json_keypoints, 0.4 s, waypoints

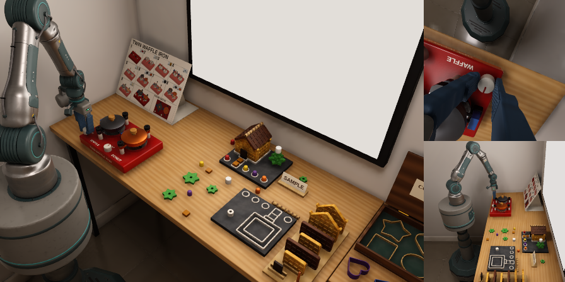R 357 288 78, 0 1 -100, -19 98 1, 30. Base. Camera -185 -1105 1139, 53 56 -63, 73 -68 0
{"arm": {"points": [357.4, 287.3, 197.6, 361.4, 263.7, 77.5, 352.2, 312.3, 77.8]}, "base": [0.0, 0.0, 0.000]}

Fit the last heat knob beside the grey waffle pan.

{"arm": {"points": [357.1, 288.5, 186.4, 360.4, 270.4, 66.3, 353.4, 307.2, 66.4]}}
